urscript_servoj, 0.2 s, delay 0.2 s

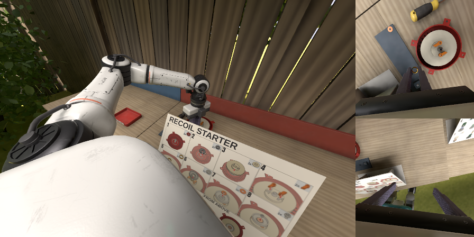R joints 137 29 -108 90 -50 98 -123, 418 -138 363, 0 0 -100, 0 -100 0, 128. L joints 104 65 -115 97 -85 79 119, 452 384 72, -2 1 -100, 100 -3 -2, 21. Torso joints 382. Base. Head 54 39. Camera 120 69 522, 45 63 -63, 81 -59 0
servoj([2.3967, 0.5144, -1.8809, 1.5702, -0.8685, 1.7091, -2.1503]) # right
rq_move(0) # right
servoj([1.8132, 1.1322, -2.0000, 1.6978, -1.4882, 1.3759, 2.0778]) # left
rq_move(213) # left
set_torso([0.382])
set_base([0.000, 0.000, 0.0000])
set_head([0.9438, 0.6847])

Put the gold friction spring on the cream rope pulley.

servoj([1.7731, 0.9896, -1.9566, 1.3381, -1.4107, 1.4095, 2.0867]) # left
rq_move(217) # left
set_base([0.000, 0.000, -0.0002])
